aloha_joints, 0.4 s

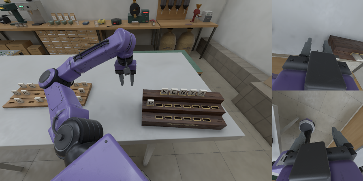R joints 166 51 29 62 7 -156 70, 431 -520 1386, 0 0 -100, -17 -99 0, 94. L joints 120 90 88 123 -14 -148 140, 360 377 1198, 0 -1 -100, 69 -73 1, 42. Torso joints 840. Base. Head 45 46. Camera 107 57 1557, 49 49 -72, 71 -71 0
[2.087, 1.570, 1.539, 2.146, -0.242, -2.580, 2.437, 0.44, 2.905, 0.895, 0.512, 1.082, 0.130, -2.718, 1.228, 1.00, 0.840, 0.000, 0.000, 0.000, 0.788, 0.803]

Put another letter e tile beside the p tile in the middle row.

[1.902, 1.885, 1.746, 2.152, -0.179, -2.759, 2.281, 0.44, 2.906, 0.894, 0.511, 1.079, 0.131, -2.720, 1.226, 1.00, 0.839, 0.000, 0.000, 0.000, 0.785, 0.801]
